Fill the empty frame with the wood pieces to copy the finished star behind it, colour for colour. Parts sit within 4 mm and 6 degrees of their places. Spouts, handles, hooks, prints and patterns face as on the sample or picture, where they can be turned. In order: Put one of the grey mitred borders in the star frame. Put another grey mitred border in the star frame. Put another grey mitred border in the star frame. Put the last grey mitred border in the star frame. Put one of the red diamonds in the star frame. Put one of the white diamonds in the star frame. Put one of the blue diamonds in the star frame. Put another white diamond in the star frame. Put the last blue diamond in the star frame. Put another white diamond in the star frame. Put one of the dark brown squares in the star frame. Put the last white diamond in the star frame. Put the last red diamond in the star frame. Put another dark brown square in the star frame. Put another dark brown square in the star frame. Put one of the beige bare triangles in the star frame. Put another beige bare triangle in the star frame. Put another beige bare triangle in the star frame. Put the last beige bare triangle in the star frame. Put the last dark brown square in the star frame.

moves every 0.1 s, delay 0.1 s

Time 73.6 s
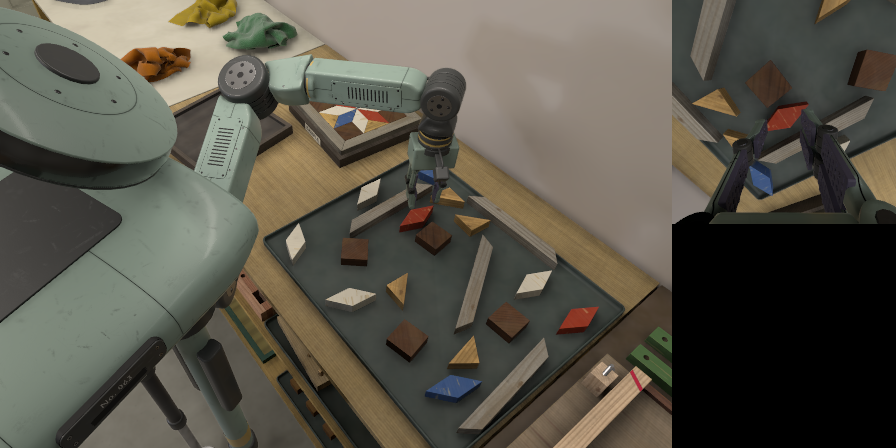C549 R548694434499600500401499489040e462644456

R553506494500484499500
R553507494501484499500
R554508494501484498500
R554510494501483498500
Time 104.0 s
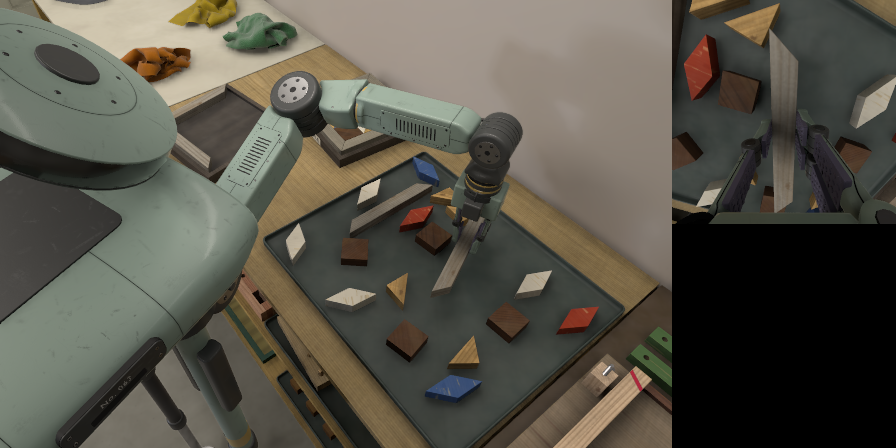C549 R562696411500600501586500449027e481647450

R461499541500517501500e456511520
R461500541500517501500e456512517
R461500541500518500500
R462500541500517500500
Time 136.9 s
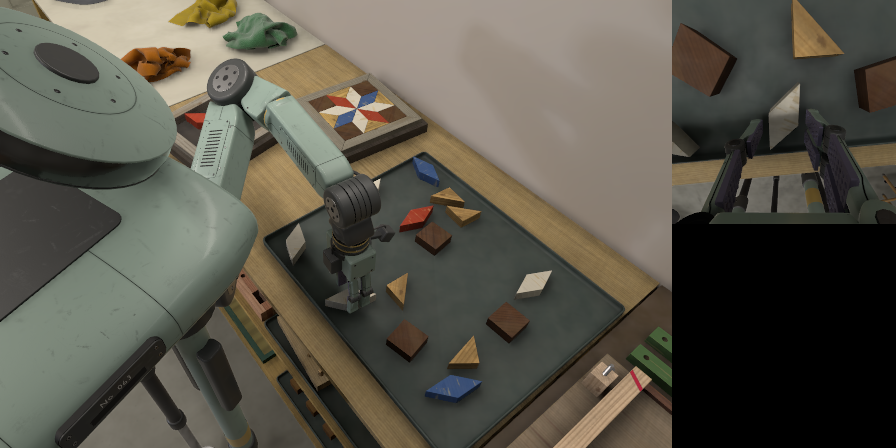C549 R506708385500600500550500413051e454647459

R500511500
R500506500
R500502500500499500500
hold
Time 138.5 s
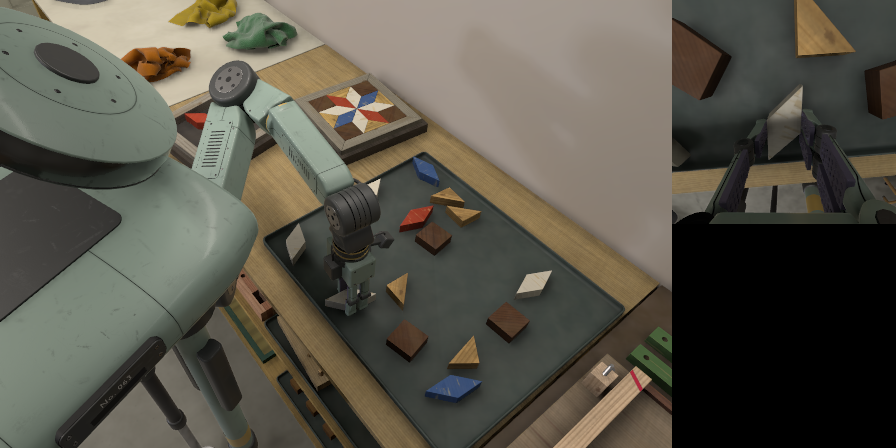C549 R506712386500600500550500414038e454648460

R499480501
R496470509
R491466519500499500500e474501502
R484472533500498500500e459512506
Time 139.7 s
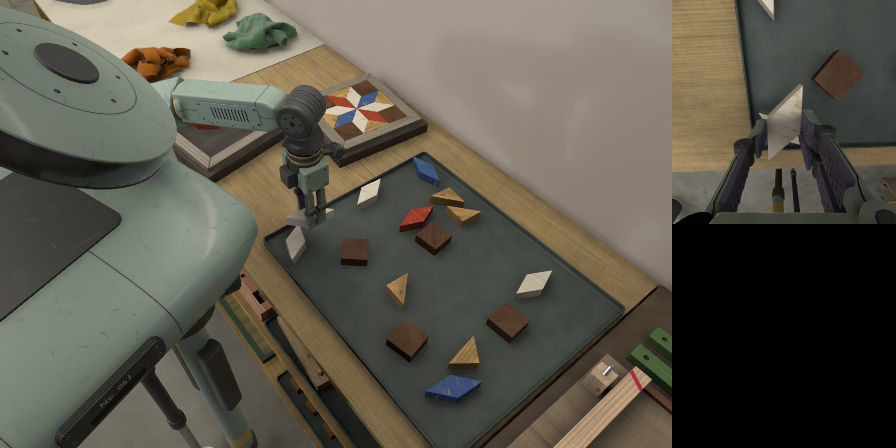C549 R484695428500600500557499418038e401654452

R469500549501497501500e462495470
R468501547501497500500e467500473
R467500547501497500500e473498475
R466500546501497500500e479496477
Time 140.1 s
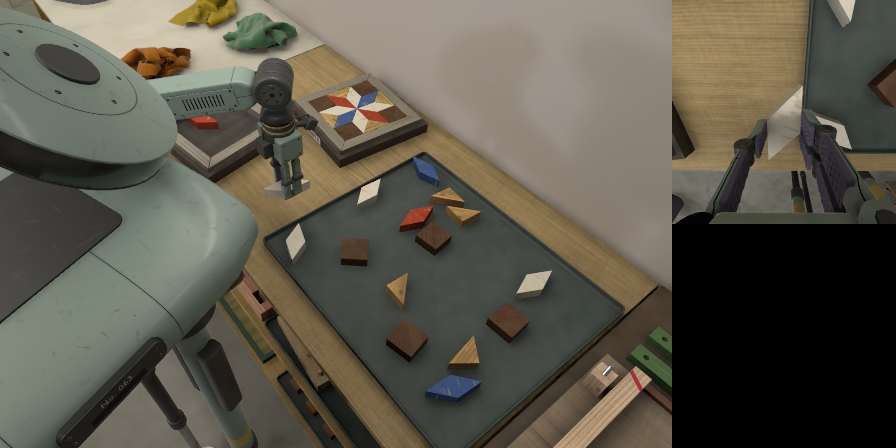C549 R471695448500600500561499421038e384653440

R465500546501497501500e482500481
R465500543501498501500e486504486
R464500543500498500500e489494484
R462500542500497500500e490492484
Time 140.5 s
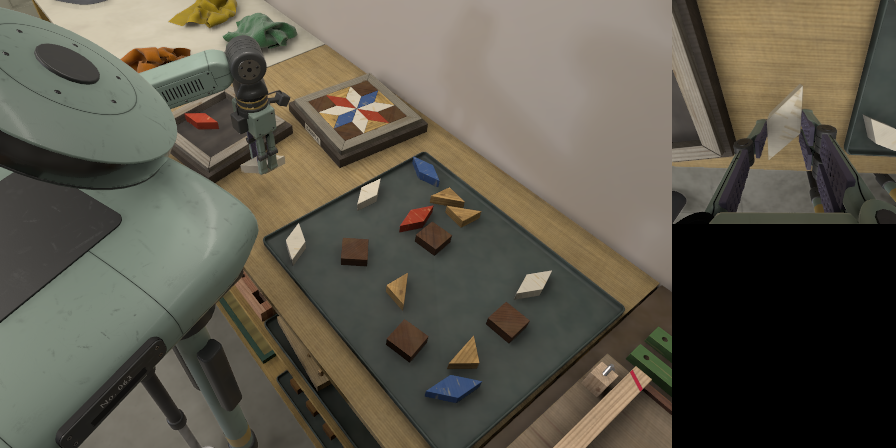C549 R456695467500600500563500423038e376654432

R461500542501497500500
R461501541501497501500
R460501541501497501500
R459500540501497501500
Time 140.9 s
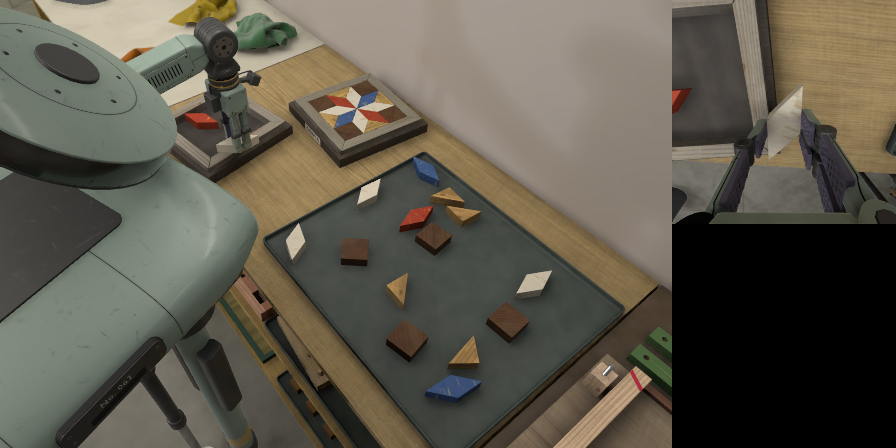C549 R439695485500600499567499426038e373653428

R459500539501497500500
R460503537501497500500
R460505537501497501500
R466507532501498501500
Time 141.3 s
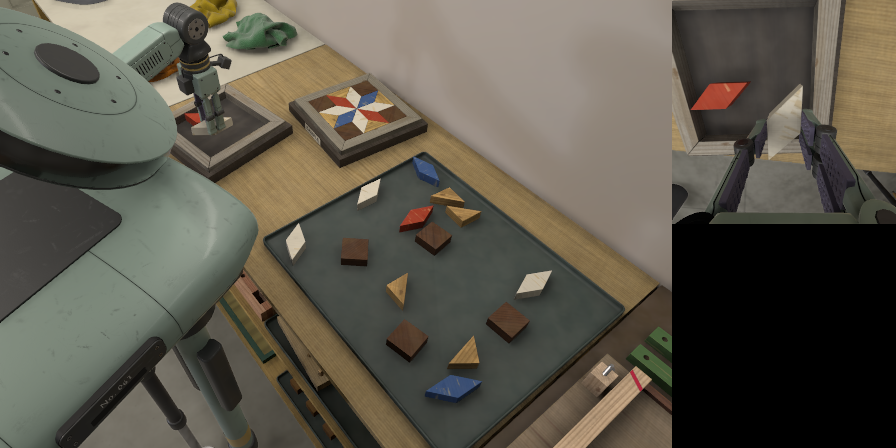C549 R421696502501600499570499429038e373655428

R473510525501498501500
R483512516
R492512508
R498508503
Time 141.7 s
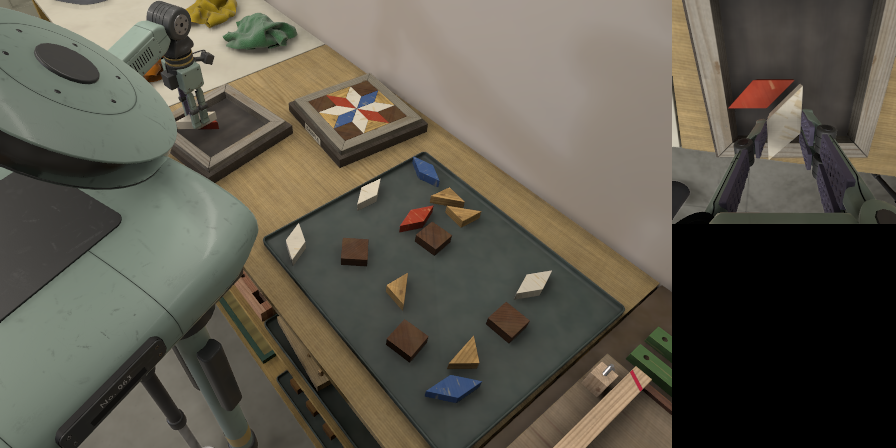C549 R411699510500600500572500430038e374658431

hold
hold
R501500500
hold
R501501501
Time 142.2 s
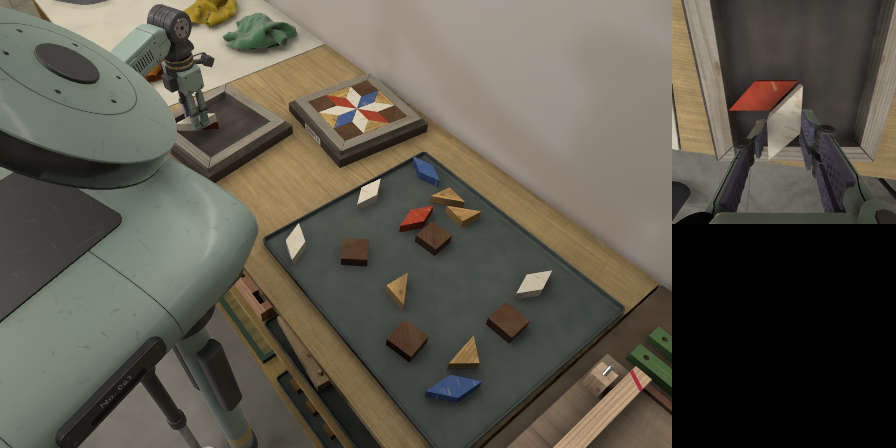C549 R411701511500600500572501430038e374659431

R501503501
R500506500
R500508500
R500511500
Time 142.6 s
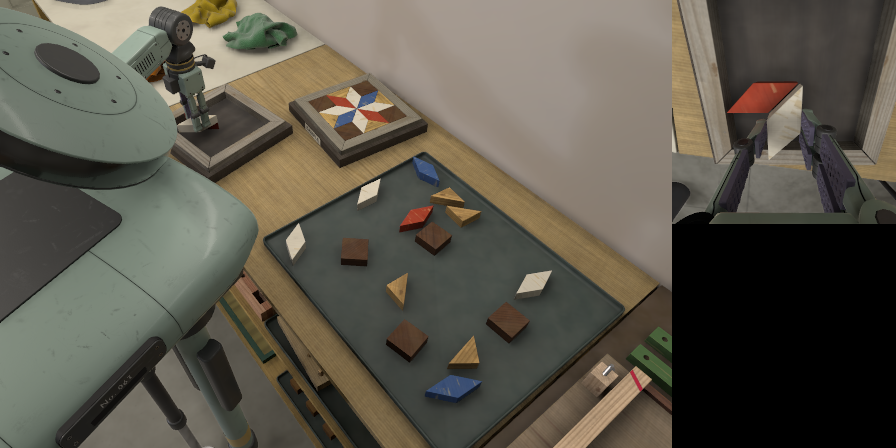C549 R411703511500600500572500430038e374659431

R500513500
R499511501
R499507501
R500504500
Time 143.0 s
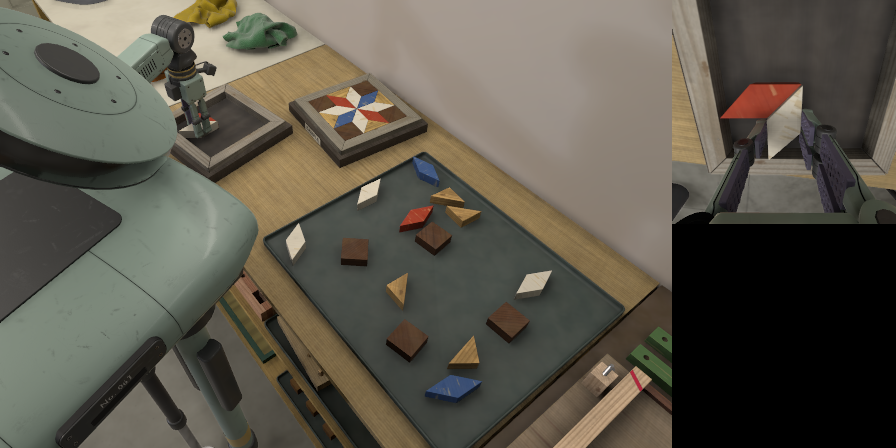C549 R411708512500600500572500430038e373662431

R500503500
hold
hold
R500501500500500500510
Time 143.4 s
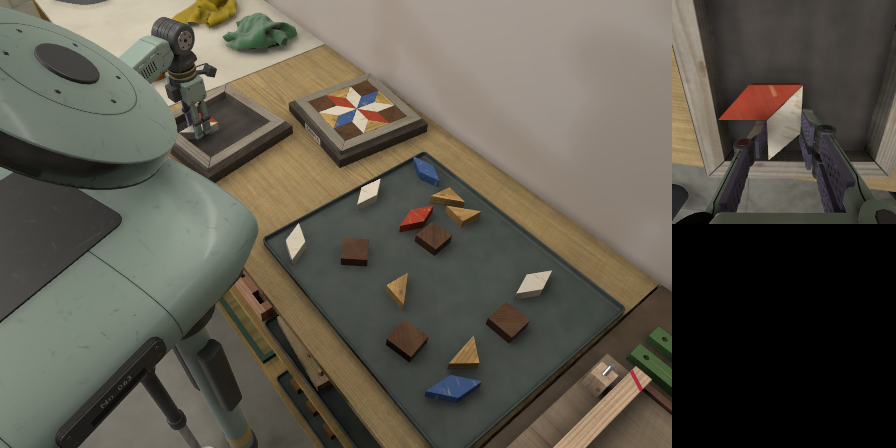C549 R411709512500600500572500430038e373662431

R500501500500500500506
hold
hold
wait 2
R500490500
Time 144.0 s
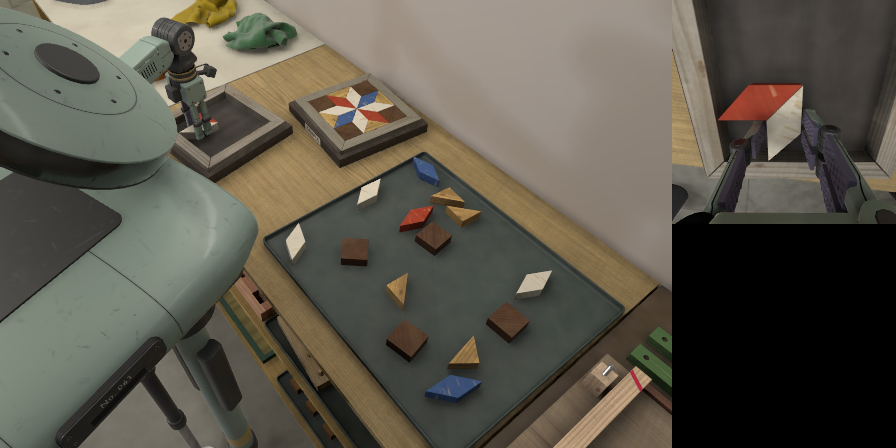C549 R411709512500600500572500430044e373663431

R503482497500500500507
R515480487500501500500
R528483476
R538488468500501500500
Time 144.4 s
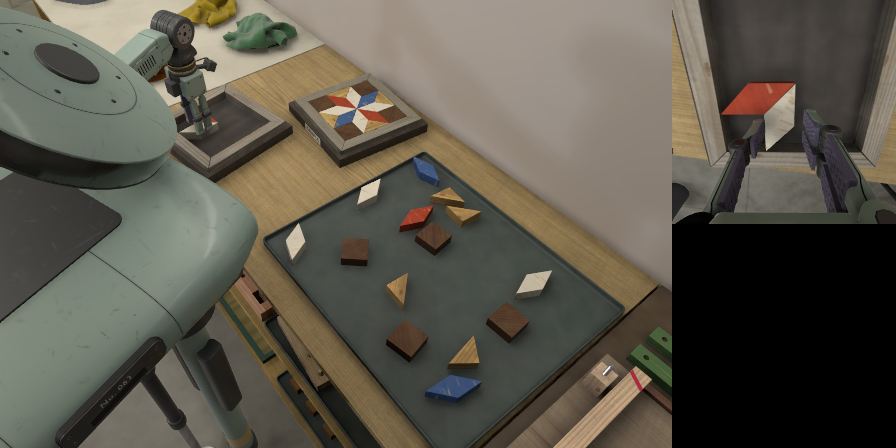C549 R413703510500600500572500430049e373660430

R541494464499502500500
R541499463
R542500463499502499500
R541500464
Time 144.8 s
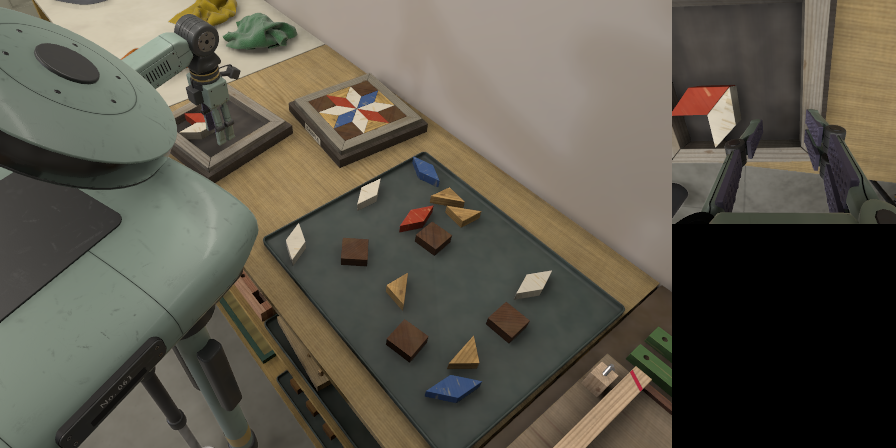C549 R428700497499600500570501429051e372656428

R542500462500502499500
R541500462
R541500462499502500500
R540500463
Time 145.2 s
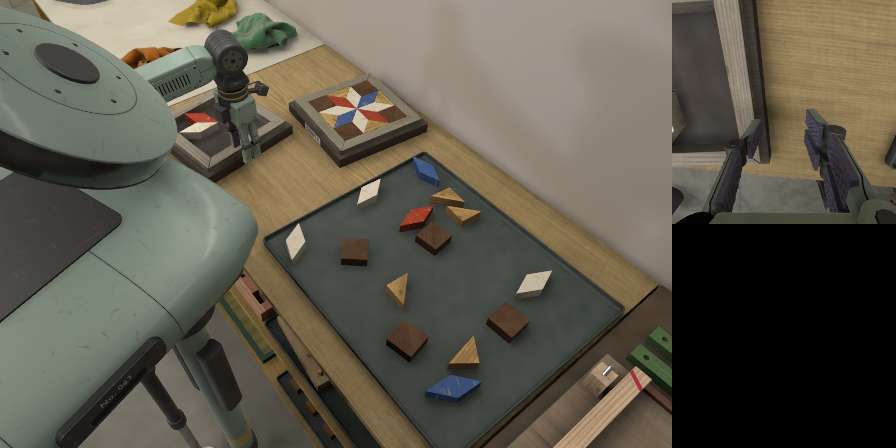C549 R446700481500600501568501427051e374653429

R541500461499502499500e515494514
R540501460
R539500460499502499500
R538500460
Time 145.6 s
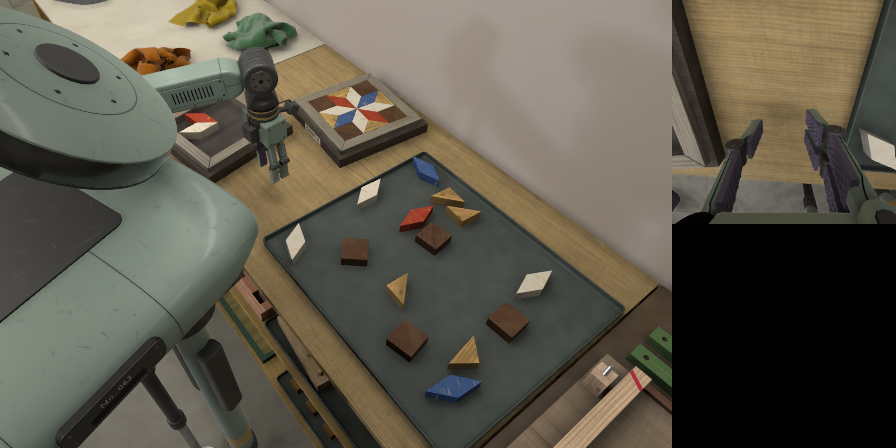C549 R465700462499600501566501425051e380650434

R538500460499502500500e526489519
R538500459e531499526
R537500458499502499500e534501526
R536500458e538502526
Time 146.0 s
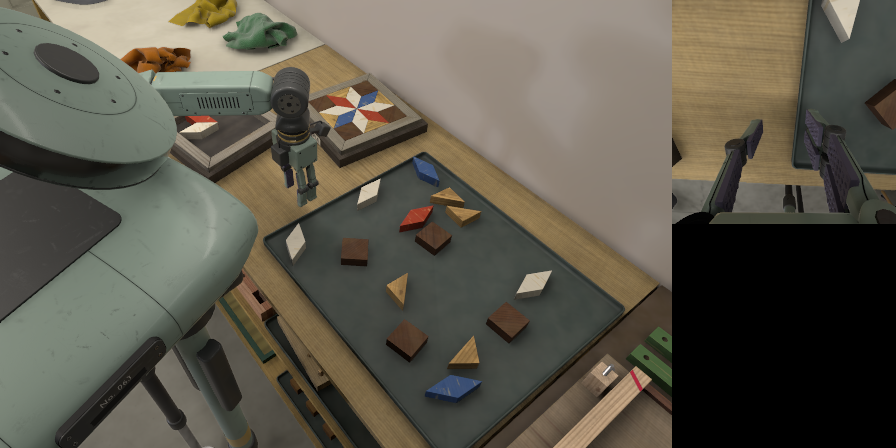C549 R481700444499600501564501423051e392645442

R535500457500502499500e545502526
R534501457e548497522
R534500456499502500500e554500522
R533500456499502500500e557500518
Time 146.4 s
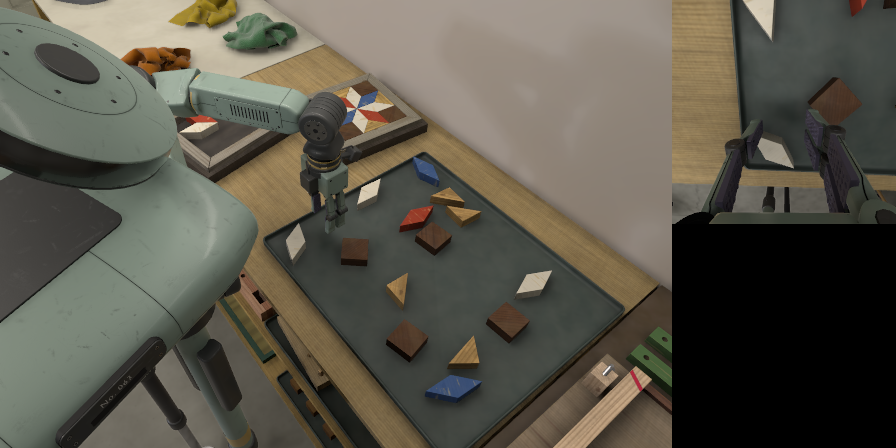C549 R496700426500600501562501422051e411645453

R533500456499502499500e561504515
R532500455e563501509
R531500455499502499500e566505505
R531500454500502500500e567503499
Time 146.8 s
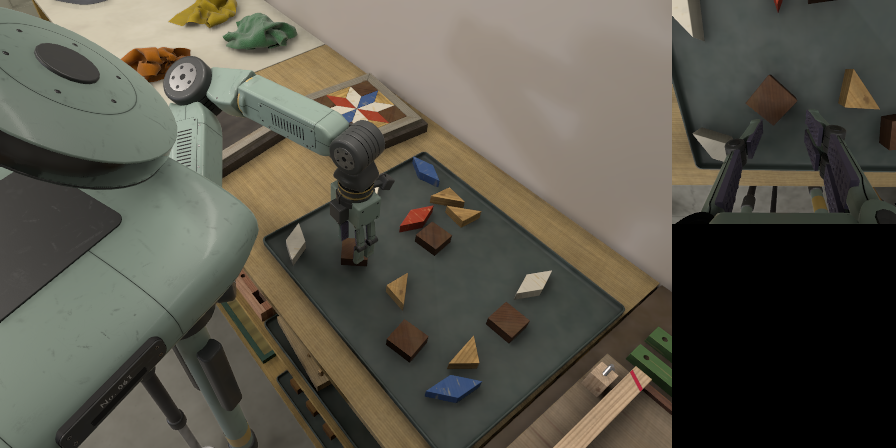C549 R510700406500600500560501420051e437645459

R530500454e568507494
R529500453499502500500e565503487
R530500452499502499500e560497481
R529500453500502499500e560504478
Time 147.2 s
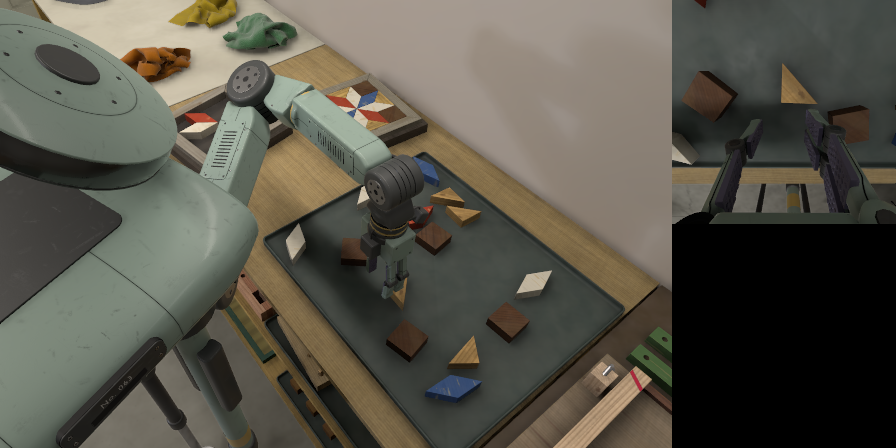C549 R523700386499600500558501419051e467646456

R529500451e559506473
R529501452499502499500
R527501453
R526501453499502499500e545504464
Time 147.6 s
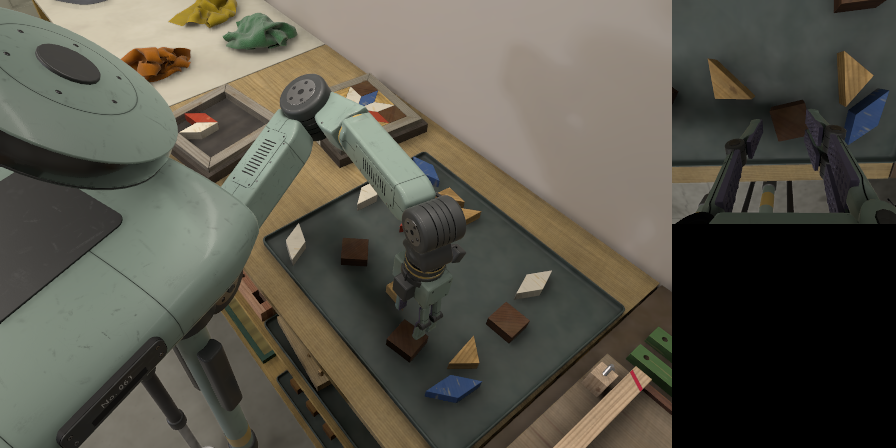C549 R535700366499600501556501417051e491646444

R526502454e545515464
R524505459500502500500e537512466
R518507469
R512508480
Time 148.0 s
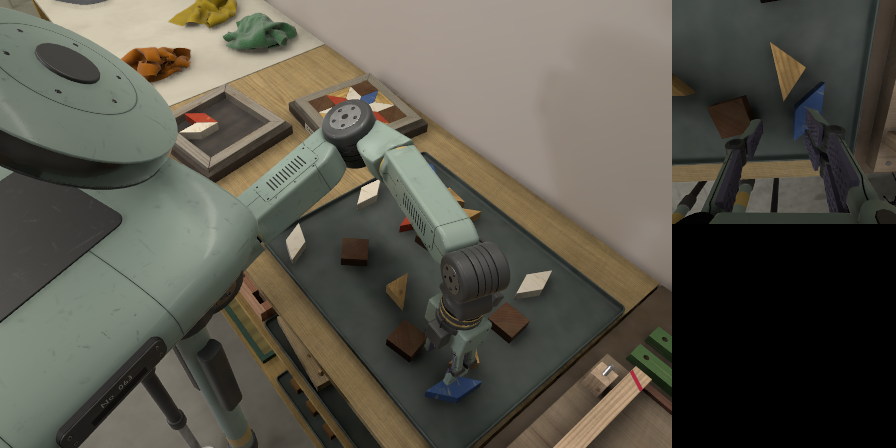C549 R546701346499600501554501416051e510649428

R507509489
R503506496499500499500
hold
hold
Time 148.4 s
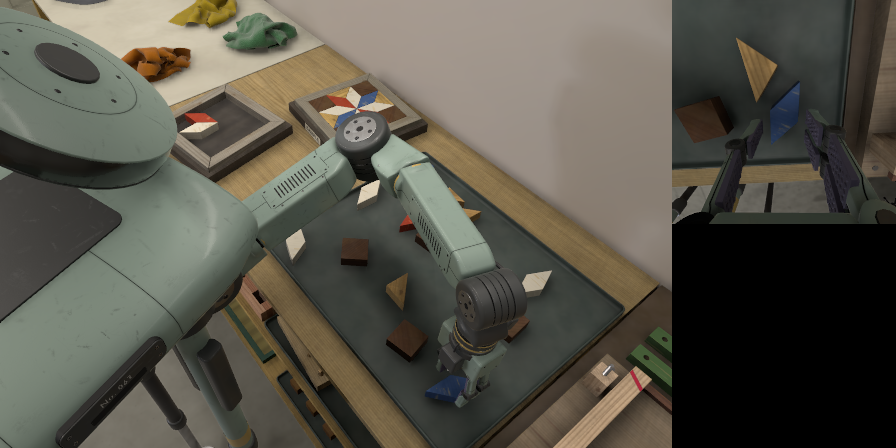C549 R549705340499600500554501416051e514650422

R501506501
R501512501
R501516501
R500515501
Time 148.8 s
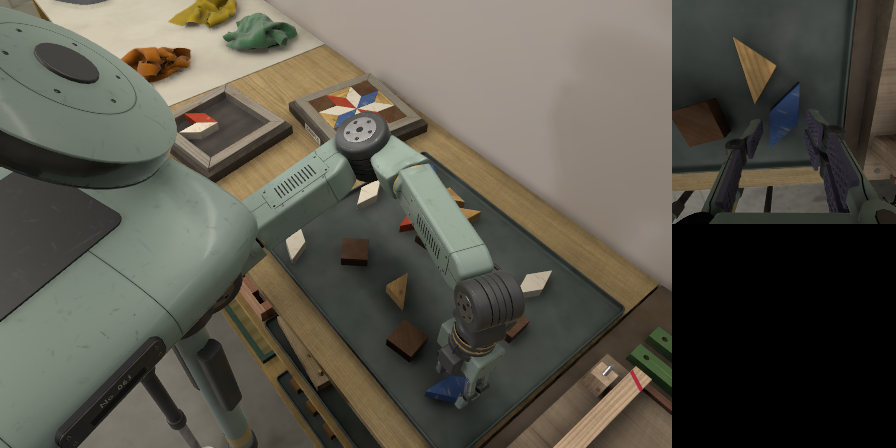C549 R549706340500600500553500416051e514651423

R500511500
R500506500
hold
hold
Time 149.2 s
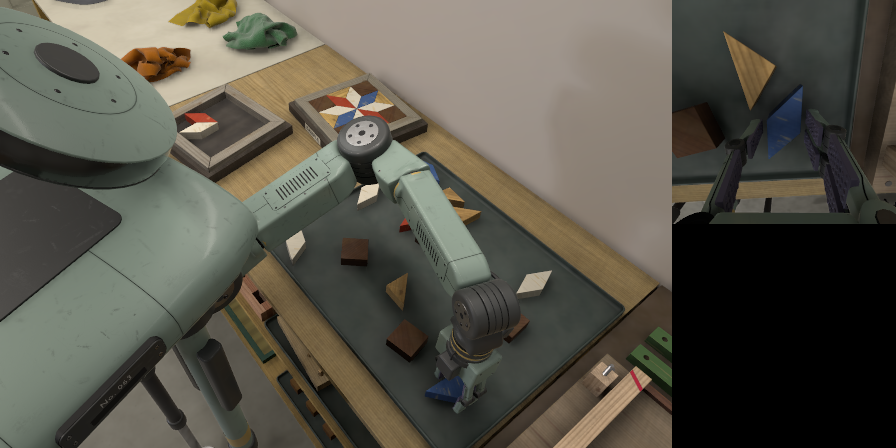C549 R550712340500600500553500416051e514653423

R500500500500500500460
R500500500500500500460
R500500500500500500460
R500500500500500500460
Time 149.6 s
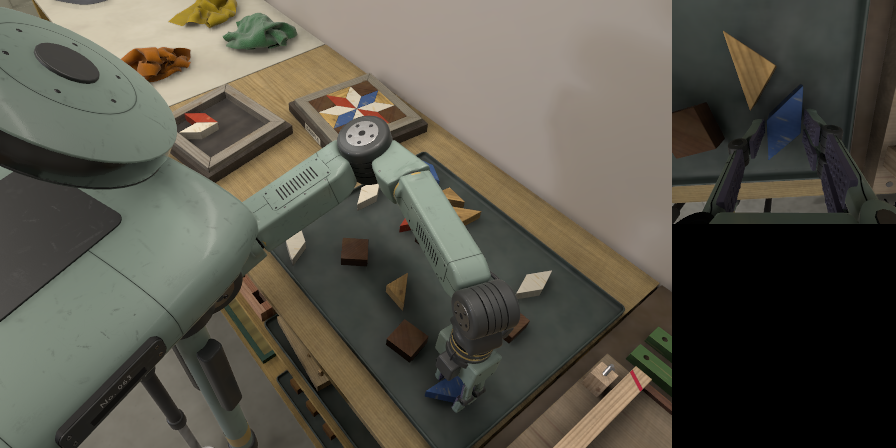C549 R550712340500600500554500416043e514653423

R500500500500500500461
hold
hold
hold
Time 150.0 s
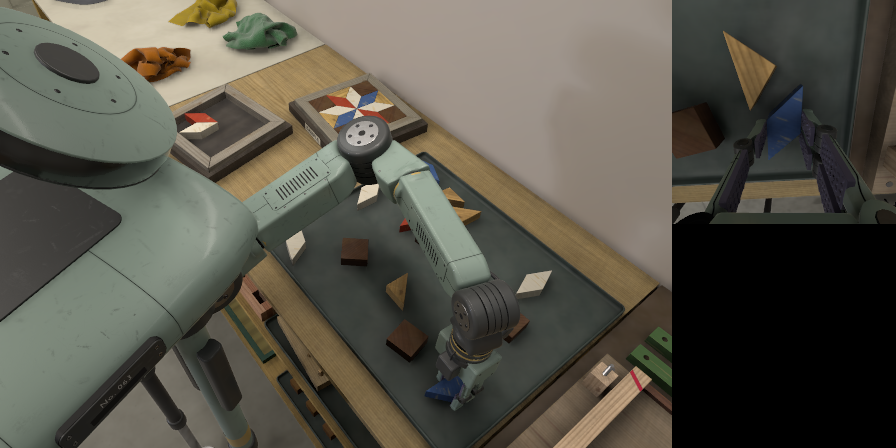C549 R550712340500600500553500416038e514653423

hold
hold
R500491500
R499480502
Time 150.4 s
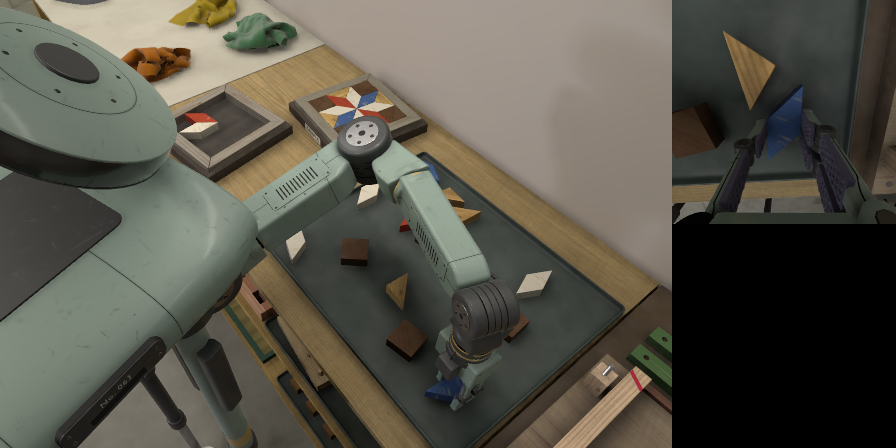C549 R549712340500600500553500416038e514653423

R495469509500499500500
R489464519500497500500
R481472533500495500500e474490527
R476483544500493500500e466497536
